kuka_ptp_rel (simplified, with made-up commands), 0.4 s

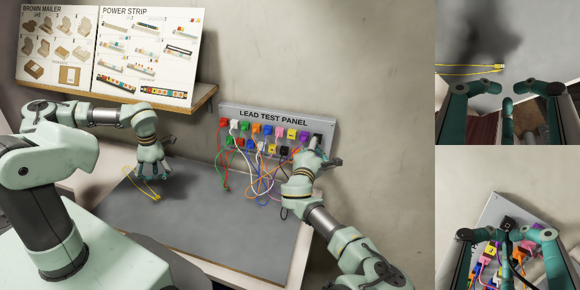R joints 72 35 -81 96 0 -60 -73, 746 -140 251, 99 15 2, 2 0 -100, 6, tips 0 -11 132, 9 6 132, -10 6 132. L joints 109 56 -110 111 -112 99 -54, 454 305 142, 0 0 -100, 24 -97 0, 22, tips 0 19 133, 16 -9 132, -17 -9 133. Torso joints 327. Base. Camera -53 -350 799, 66 50 -56, 57 -82 -6

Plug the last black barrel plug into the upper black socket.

R: PTP_REL {A1 1.48, A2 -1.55, A3 -0.79, A4 -4.96, A5 -0.22, A6 5.12, A7 -0.95}
R: GRIP(0.0)
L: PTP_REL {A1 0.02, A2 0.02, A3 0.01, A4 0.06, A5 -0.01, A6 0.01, A7 0.03}
L: GRIP(22.7)
